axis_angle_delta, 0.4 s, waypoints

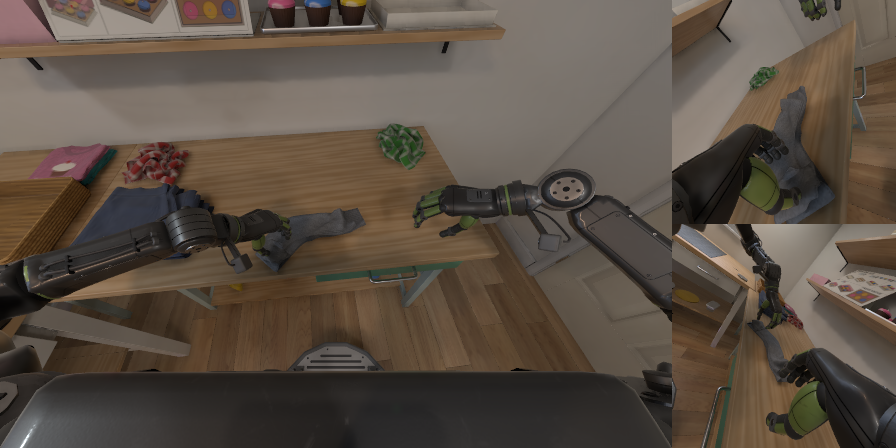R 389 -222 993, 9 29 -95, 27 91 31, 52, tips 15 13 124, 21 80 125, 4 81 126, -12 81 122, -28 82 109. L 394 155 915, 8 -6 -100, -74 67 -10, 50, tips 15 -15 125, 21 -79 126, 4 -80 125, -12 -79 122, -28 -81 109. Base. Head 0 54. Camera 95 -1 1419, 58 0 -81, 0 -100 0

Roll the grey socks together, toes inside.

right position: 0.0 0.0 0.0; gripper: 5.2; thumb: 0.1 0.0 0.0; index: 0.0 0.0 0.0; middle: 0.0 0.0 0.0; ring: 0.0 0.0 0.0; little: 0.0 -0.1 0.1
left position: -1.3 1.1 1.1; rotation: -0.67 -0.74 0.01 6.1; gripper: 5.0; thumb: 0.0 0.0 0.0; index: 0.0 0.0 0.0; middle: 0.0 0.0 0.1; ring: 0.0 0.0 0.0; little: 0.0 0.0 0.0
head: 0.1 0.0
